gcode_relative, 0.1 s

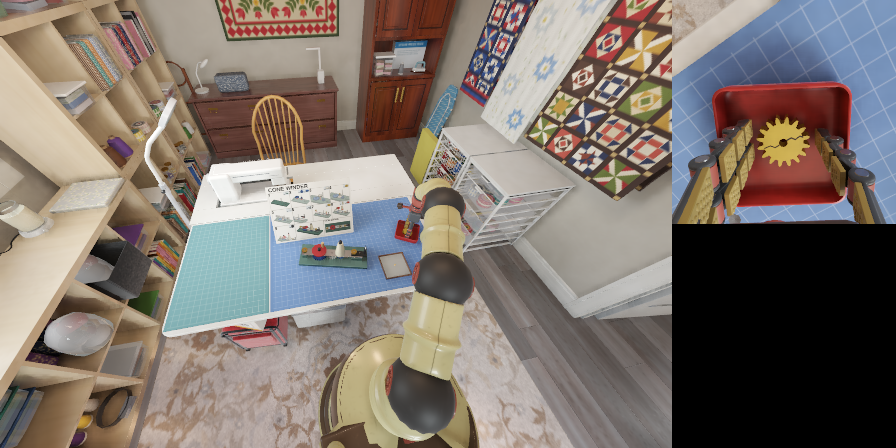R 666 -418 27, 0 0 -100, -82 57 0, 64. Camera 54 164 988, 61 -18 -77, -28 -96 0

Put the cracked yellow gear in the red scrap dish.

G91 G1 X0.0 Y0.0 Z0.0 A0.0 B0.0 C0.0 S67.1
